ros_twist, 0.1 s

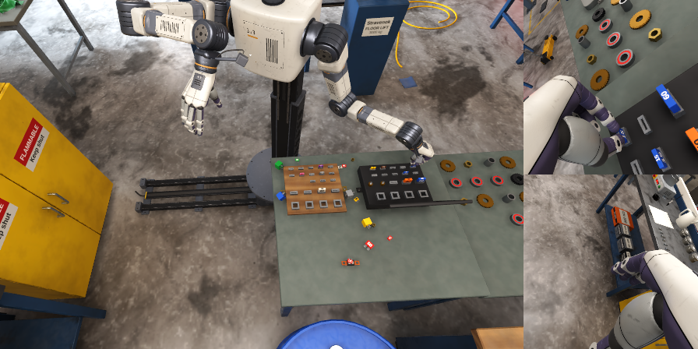R 520 14 1379, 0 0 -100, 100 0 0, 96, tips 15 -12 123, 21 106 124, 4 106 125, -13 107 122, -28 104 102. L 72 685 958, -1 -1 -100, 50 -87 0, 0, tips 15 -38 124, 16 -56 125, 6 -43 75, -10 -40 66, -22 -39 60. Base. Camera 943 439 2019, -43 -26 -86, -46 89 -4

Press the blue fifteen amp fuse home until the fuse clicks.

right_twist: {linear: {x: 0.000, y: 0.000, z: 0.000}, angular: {x: 0.00, y: 0.00, z: 0.00}}
right_gripper: {position: 0.096}
right_thumb: {thumb_x: 0.000, thumb_y: 0.000, thumb_z: 0.000}
right_index: {index_x: 0.000, index_y: 0.000, index_z: 0.000}
right_middle: {middle_x: 0.000, middle_y: 0.000, middle_z: 0.000}
right_ring: {ring_x: 0.000, ring_y: 0.000, ring_z: 0.000}
right_little: {little_x: 0.000, little_y: 0.000, little_z: 0.000}
left_twist: {linear: {x: -0.002, y: 0.004, z: 0.114}, angular: {x: 0.00, y: 0.00, z: 0.00}}
left_gripper: {position: 0.000}
left_thumb: {thumb_x: 0.011, thumb_y: -0.047, thumb_z: -0.011}
left_index: {index_x: 0.009, index_y: 0.052, index_z: -0.017}
left_middle: {middle_x: 0.000, middle_y: 0.000, middle_z: -0.020}
left_ring: {ring_x: 0.000, ring_y: 0.000, ring_z: -0.012}
left_little: {little_x: 0.008, little_y: -0.010, little_z: -0.021}
cmd_vel: {linear: {x: 0.000, y: 0.000}, angular: {z: 0.00}}
